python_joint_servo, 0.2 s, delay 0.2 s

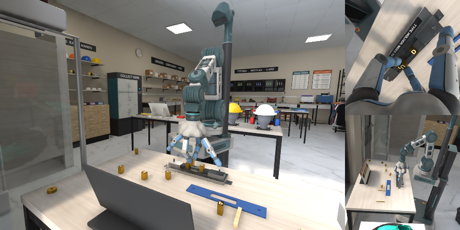R joints -93 74 0 137 0 43 7, 293 254 65, 0 1 -100, 97 23 0, 16, tips 0 -17 156, 114 0 147, 0 18 156, -122 0 139. Torso joints 595. Base. Camera 765 706 324, -62 -77 -12, -78 63 1
arm.servo_j([-1.630, 1.287, -0.009, 2.388, -0.007, 0.758, 0.120])
arm.gripper.move(0.016)
arm.move_thumb(0.000, -0.017, 0.156)
arm.move_index(0.114, 0.000, 0.147)
arm.move_middle(0.000, 0.018, 0.156)
arm.move_ring(-0.122, 0.000, 0.139)
torso.move(0.595)
base.move(0.000, 0.000, 0.000)

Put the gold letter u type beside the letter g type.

arm.servo_j([-1.665, 1.334, 0.053, 2.385, -0.006, 0.697, 0.106])
arm.gripper.move(0.001)
arm.move_thumb(0.000, -0.012, 0.154)
arm.move_middle(0.000, 0.008, 0.152)
arm.move_ring(-0.123, 0.000, 0.139)
